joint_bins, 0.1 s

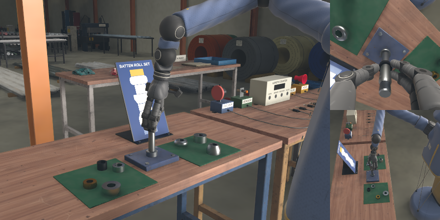R joints 117 34 -120 113 -63 6 57, 756 -136 140, 18 7 -98, -35 94 0, 25, tips 0 -25 176, 15 22 177, -15 22 177. Torso joints 646. Base. Camera -11 777 508, 59 -76 -25, -79 -61 1

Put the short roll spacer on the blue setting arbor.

127 130 127 133 133 117 129 14 128 128 128 128 128 128 128 129 128 127 128 128 128
